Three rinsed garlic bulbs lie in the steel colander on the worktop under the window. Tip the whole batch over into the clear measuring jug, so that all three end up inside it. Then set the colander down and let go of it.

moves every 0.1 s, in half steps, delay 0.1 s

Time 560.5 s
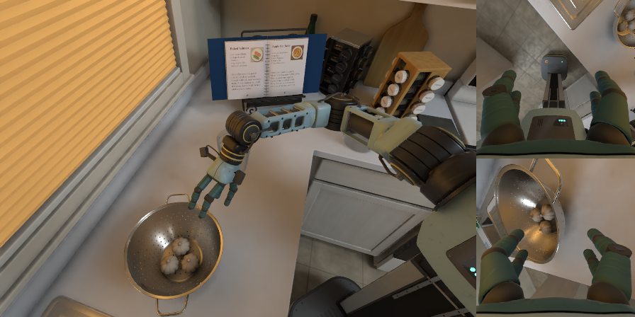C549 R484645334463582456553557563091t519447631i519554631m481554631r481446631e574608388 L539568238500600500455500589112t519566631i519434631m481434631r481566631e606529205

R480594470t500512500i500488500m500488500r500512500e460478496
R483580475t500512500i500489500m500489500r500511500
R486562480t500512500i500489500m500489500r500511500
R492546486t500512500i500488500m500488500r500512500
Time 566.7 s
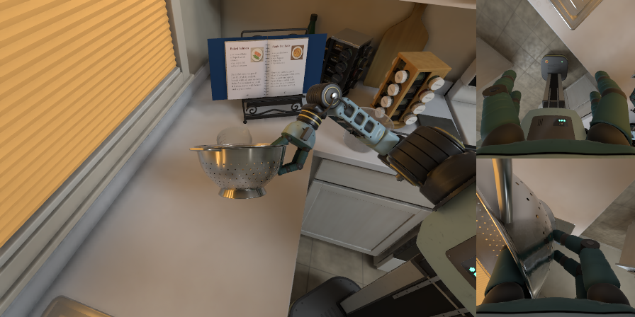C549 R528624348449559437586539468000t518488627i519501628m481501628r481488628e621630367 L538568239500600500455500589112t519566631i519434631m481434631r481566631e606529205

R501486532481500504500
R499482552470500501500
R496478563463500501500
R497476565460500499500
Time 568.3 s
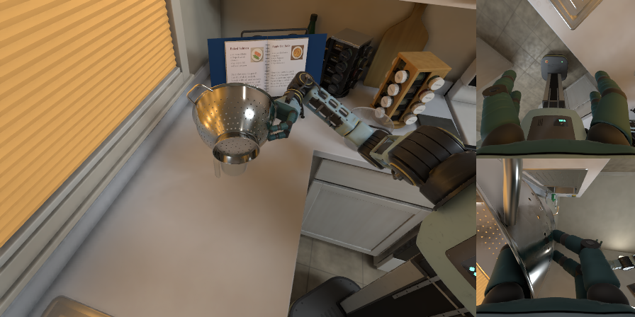C549 R524613372451508413587505452000t518487627i519500628m481499628r481486629e607631374 L539568238500600500455500589112t519566631i519434631m481434631r481566631e606529205

R498486520478500502500
R498486520477502500500
R501486521477502500500
R502488522475502501500
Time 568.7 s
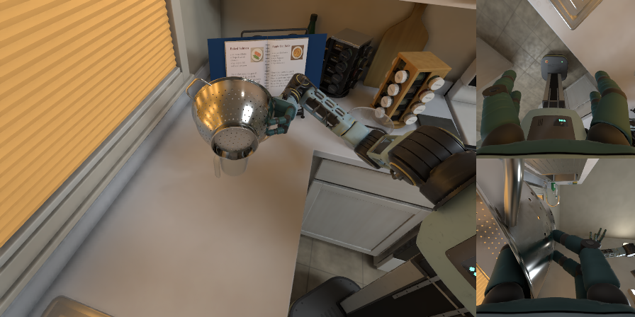C549 R523611375451499413587499451000t518487627i519500628m481499628r481486629e605631374 L538568239500600500455500589112t519566631i519434631m481434631r481566631e606529205

R503488524476500503500
R503488524476500503500
R503488524477500500500
R504490526477500500500
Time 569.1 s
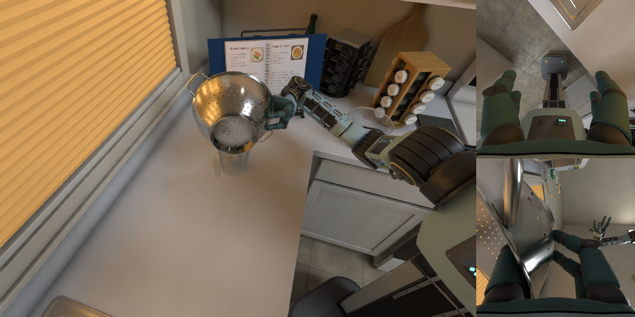C549 R523609379451488414587492451000t518487628i519500628m481499628r481486629e604632374 L539568238500600500455500589112t519566631i519434631m481434631r481566631e606529205

R504490526477500500500
R503490528475500501500m500472474r499529484
R503490528474500499500
R503490528474500499500
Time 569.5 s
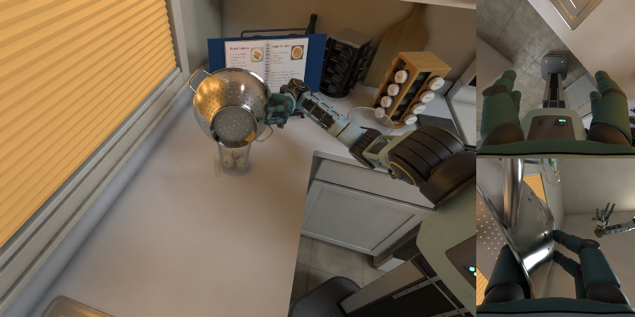C549 R523608384451477416587484453000t518487628i519500628m481499628r481486629e601632375 L539568238500600500455500589112t519566631i519434631m481434631r481566631e606529205

R505492527477500500500
R504494519482500501500
hold
hold
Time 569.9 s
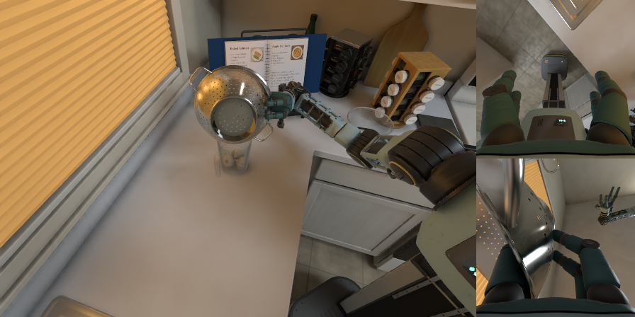C549 R523607389450468419587477455000t518487628i519500628m481499628r481486629e600632375 L539568239500600500455500589112t519566631i519434631m481434631r481566631e606529205

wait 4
R503498498
Rr499529483
hold
hold
R506494490508500502500
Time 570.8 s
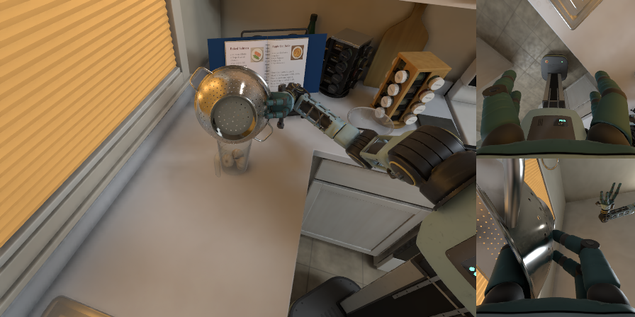C549 R523607389450467420587477456000t518487628i519500628m481499628r481486629e600632375 L539568239500600500455500589112t519566631i519434631m481434631r481566631e606529205

R505492481518500503500
R504490467529500506500
R501488455539500507500
R498490445545500508500
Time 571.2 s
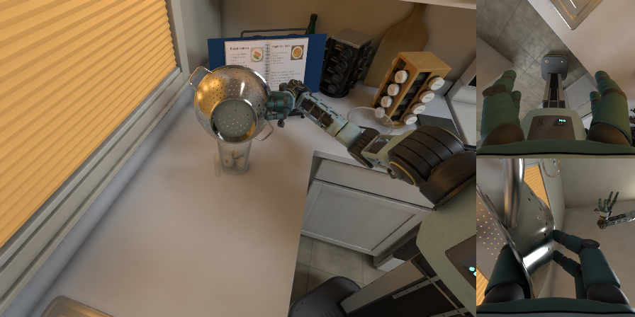C549 R523607386450474417587482454000t518487628i519500628m481499628r481486629e601631375 L539568239500600500455500589112t519566631i519434631m481434631r481566631e606529205

R495490440549500508500
R490494436551498507500
R486498434551498507500
R482502434551496507500
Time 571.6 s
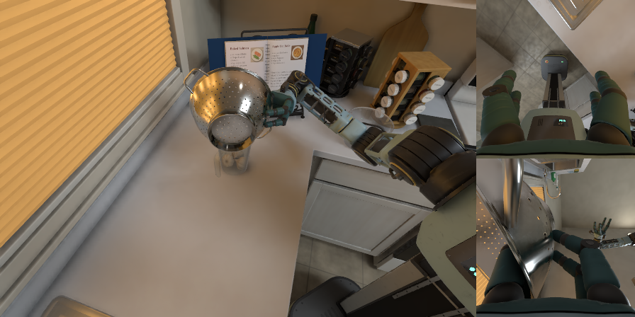C549 R521606377451496413587496451000t518487628i519500628m481499628r481486629e604630376 L539568238500600500455500589112t519566631i519434631m481434631r481566631e606529205

R479504433552494509500
R477506434550492510500
R474510434550490510500
R473512435550488510500
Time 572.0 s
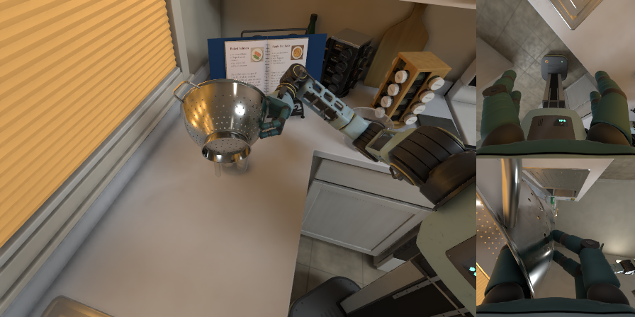C549 R517608366454519413589512455000t518487628i519500628m481499628r481486629e604627378 L539568238500600500455500589112t519566631i519434631m481434631r481566631e606529205

R471514436548488511500
R469518437548486511500t500510496r499529482
R466520439547484512500
R465522442548482513500
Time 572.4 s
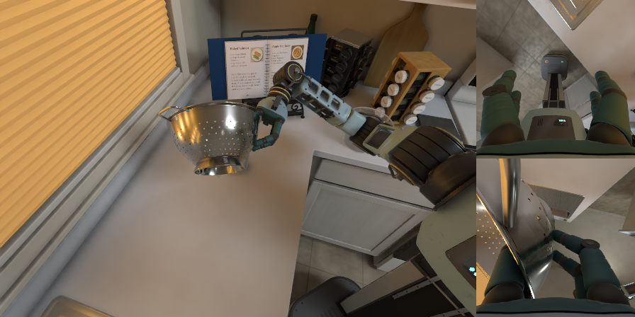C549 R512612357459540418591526467000t518487628i519500628m481499628r481486629e601624381 L539568238500600500455500589112t519566631i519434631m481434631r481566631e606529205

R463524443546480514500
R462526444545480517500
R461528446544478516500
R459530447544476518500
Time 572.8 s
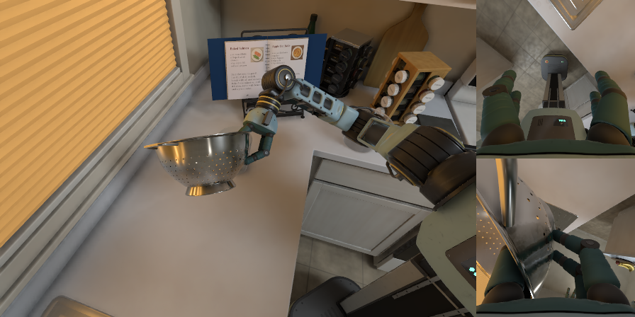C549 R506616348464557426591538485000t518487628i519500628m481499628r481486628e595620385 L538568238500600500455500589112t519566631i519434631m481434631r481566631e606529205

R459532450542476519500
R458536453540474520500
R457538456540474520500
R455542457539472523500
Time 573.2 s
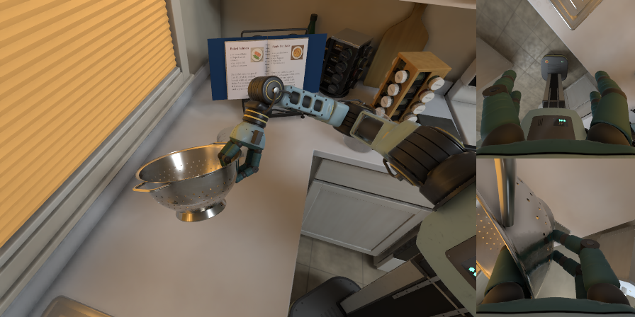C549 R499622340468570436588547508000t518487628i519500628m481499628r481486628e587614388 L538568238500600500455500589112t519566631i519434631m481434631r481566631e606529205

R455544459538472524500
R454548462536472525500
R453552465534470526500
R454558467533470527500
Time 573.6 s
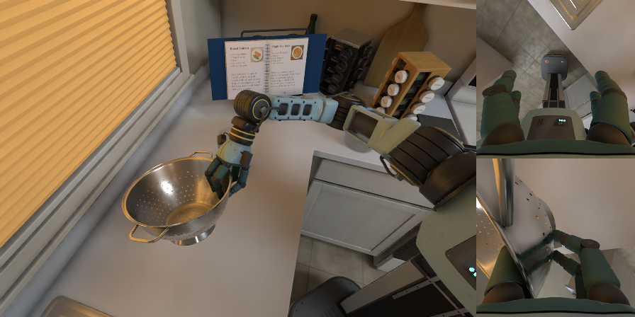C549 R491630334469579447579552531000t518487628i519500628m481499628r481487628e578609389 L538568238500600500455500589112t519566631i519434631m481434631r481566631e606529205

R454566469531468528500
R456580473529468529500
R456594477526470529500
R466604483519476524500e459466494
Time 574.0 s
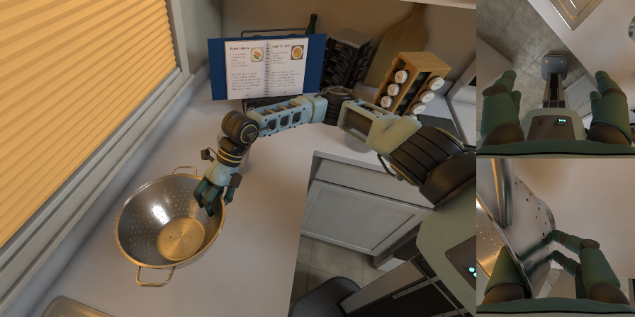C549 R484642329467583455565555553000t518487628i519500628m481500628r481487628e571603389 L538568238500600500455500589112t519566631i519434631m481434631r481566631e606529205

R477606488513482518500e461466493
R488598496e468472493
R496584498e472482491
R500564500e477486493
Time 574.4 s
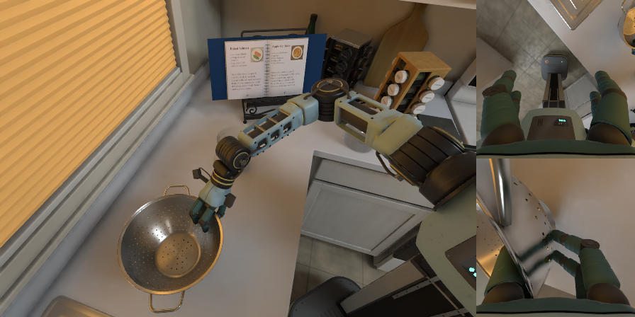C549 R479658327465584458554555564000t518487628i519500628m481500628r481487628e564598388 L538568238500600500455500589112t519566631i519434631m481434631r481566631e606529205

R503546501e483490494
R504526502e488494496
Re496502498
hold
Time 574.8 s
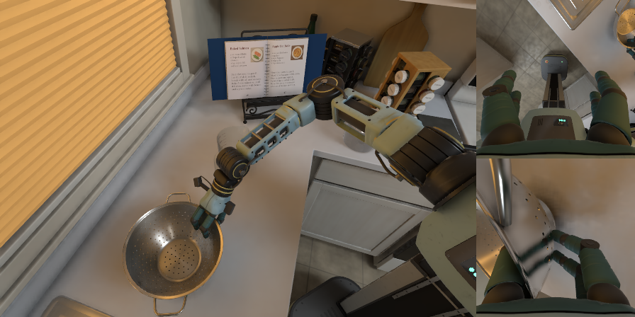C549 R479666327464584459554555564000t518487628i519500628m481500628r481487628e561595387 L538568238500600500455500589112t519566631i519434631m481434631r481566631e606529205

hold
hold
R502496499497500502500
hold
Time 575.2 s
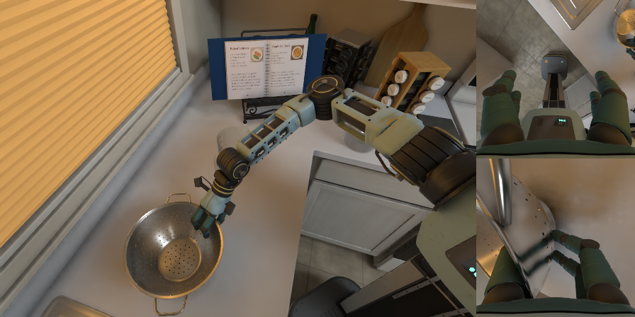C549 R479667327464584459554555564000t518486628i519500628m481500628r481487628e561596387 L539568238500600500455500589112t519566631i519434631m481434631r481566631e606529205

hold
R504496500
R504496500500500500500t500508498i499476481m499477482r499522489
Rt500503499i500491495m500491495r500508497
Rt500499500i500501500m500501500r500499500
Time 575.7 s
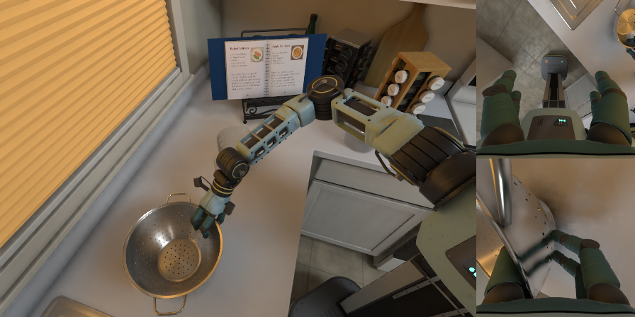C549 R479667327464583458554555564000t518486628i519500628m481500628r481487628e561596387 L538568238500600500455500589112t519566631i519434631m481434631r481566631e606529205

Rt500497500i500503500m500503500r500497500
R504498500t500495500i500504499m500504499r500495500
Rt500480502i500527501m500528501r500481502
Rt500480503i500533501m500533501r500477502
